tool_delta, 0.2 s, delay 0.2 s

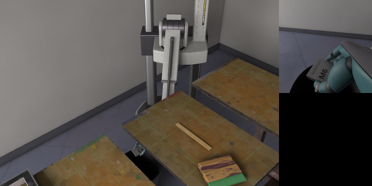R -88 1429 1191, -51 77 -38, -60 0 80, 30, tips 15 12 122, 15 82 123, 7 32 71, -8 28 64, -17 31 56. Camera 1864, -3 62 78, 100 5 0

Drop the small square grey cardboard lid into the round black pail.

R479499521499499501484t500513498i501487500m500500500r500500499l501500500
